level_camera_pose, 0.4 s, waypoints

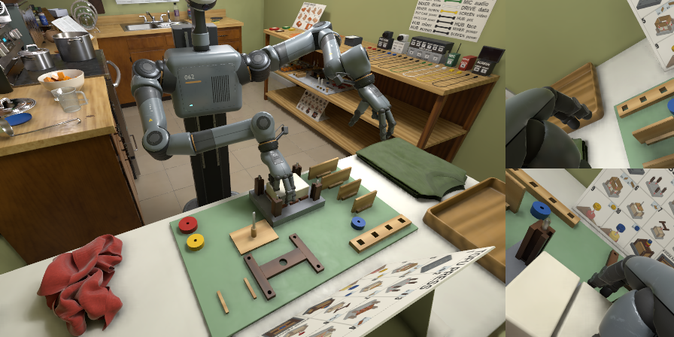R 92 586 668, -1 100 0, 47 1 -88, 96, tips 16 -12 122, 29 106 123, 6 107 124, -13 40 66. L 377 418 770, 0 100 0, -68 0 73, 96, tips 17 13 122, 29 -106 123, 6 -107 125, -13 -40 66. Camera 672, 0 60 80, 100 0 0
R523647417499600500547501412096t500500500i500500500m500500500r500500500 L594604442500600500432500573096t500500500i500500500m500500500r500500500

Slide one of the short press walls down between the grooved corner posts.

R523646417t500501500 Li501500499
